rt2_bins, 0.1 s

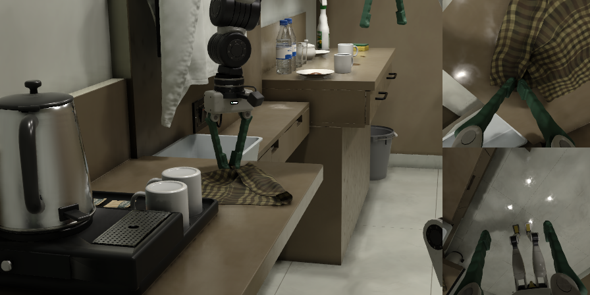R 512 23 1010, 0 0 -100, 0 -100 0, 124. L 162 738 767, 0 3 -100, 4 100 3, 5. Camera -1189 1466 1182, 86 -45 -24, -47 -88 -3

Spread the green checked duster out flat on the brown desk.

0 128 128 128 128 128 128 0 128 127 128 128 128 128 254
